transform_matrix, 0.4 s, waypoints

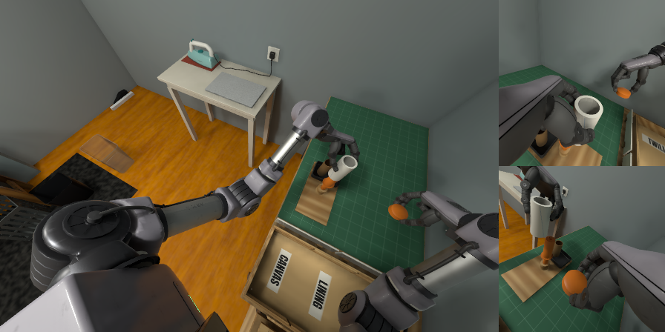R 620 -191 288, -10 14 -99, 82 58 0, 35, tips 15 18 125, 23 71 125, 5 64 126, -12 43 56, -28 40 51. L 617 17 305, -31 -66 -68, -91 42 0, 44, tips 15 -16 124, 23 -75 126, 5 -75 125, -12 -42 59, -27 -39 54. Base. Camera 204 46 798, 32 34 -88, 72 -69 0
right matrix: -0.568 0.817 -0.100 0.620 0.805 0.577 0.139 -0.191 0.171 -0.001 -0.985 0.288; gripper: 0.035; thumb: 0.015 0.018 0.125; index: 0.023 0.071 0.125; middle: 0.005 0.064 0.126; ring: -0.012 0.043 0.056; little: -0.028 0.040 0.051
left matrix: -0.283 -0.907 -0.312 0.617 -0.617 0.421 -0.664 0.017 0.734 0.004 -0.679 0.305; gripper: 0.044; thumb: 0.015 -0.016 0.124; index: 0.023 -0.075 0.126; middle: 0.005 -0.075 0.125; ring: -0.012 -0.042 0.059; little: -0.027 -0.039 0.054
base: 0.000 0.000 0.000

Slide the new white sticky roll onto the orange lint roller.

right matrix: -0.568 0.817 -0.101 0.619 0.805 0.577 0.140 -0.190 0.172 -0.002 -0.985 0.288; gripper: 0.020; thumb: 0.016 0.043 0.119; index: 0.022 0.058 0.122; middle: 0.005 0.052 0.121; ring: -0.012 0.042 0.056
left matrix: -0.251 -0.928 -0.276 0.655 -0.632 0.373 -0.679 0.009 0.733 0.004 -0.680 0.290; gripper: 0.029; thumb: 0.016 -0.022 0.123; index: 0.023 -0.072 0.125; middle: 0.005 -0.072 0.125; ring: -0.011 -0.041 0.060
